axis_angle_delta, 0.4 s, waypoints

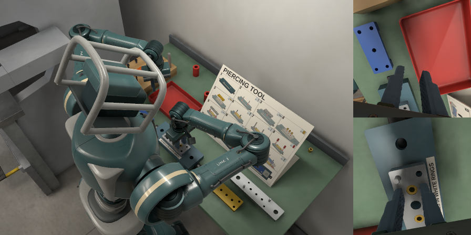R 289 38 59, 0 1 -100, -99 -11 0, 24. L 346 273 152, 1 0 -100, 91 -41 1, 24. Base. Camera -116 -526 1160, 34 49 -80, 80 -59 -2

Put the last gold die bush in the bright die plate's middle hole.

right position: 1.6 -10.3 9.7; rotation: -0.02 0.00 1.00 26.4
left position: 0.0 0.0 0.0
